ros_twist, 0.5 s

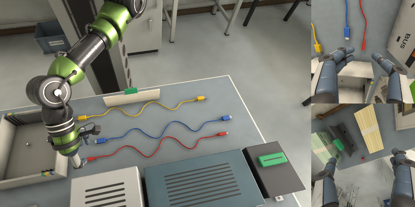R 570 -471 986, 0 0 -100, 100 0 0, 126, tips 0 -75 146, 12 74 147, -12 74 147. L 460 109 909, 0 0 -100, 96 29 -1, 40, tips 0 29 145, 12 -28 147, -12 -28 147. Base. Camera 609 347 1456, -53 -4 -85, -7 100 0

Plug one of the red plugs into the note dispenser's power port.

right_twist: {linear: {x: -0.001, y: 0.000, z: 0.000}, angular: {x: 0.00, y: 0.00, z: 0.00}}
right_gripper: {position: 0.126}
right_thumb: {thumb_x: 0.000, thumb_y: 0.000, thumb_z: 0.000}
right_index: {index_x: 0.000, index_y: 0.000, index_z: 0.000}
right_middle: {middle_x: 0.000, middle_y: 0.000, middle_z: 0.000}
left_twist: {linear: {x: 0.004, y: -0.002, z: -0.021}, angular: {x: 0.01, y: -0.01, z: -0.01}}
left_gripper: {position: 0.040}
left_thumb: {thumb_x: 0.000, thumb_y: 0.000, thumb_z: 0.000}
left_index: {index_x: 0.000, index_y: 0.000, index_z: 0.000}
left_middle: {middle_x: 0.000, middle_y: 0.000, middle_z: 0.000}
cmd_vel: {linear: {x: 0.001, y: 0.000}, angular: {z: 0.000}}
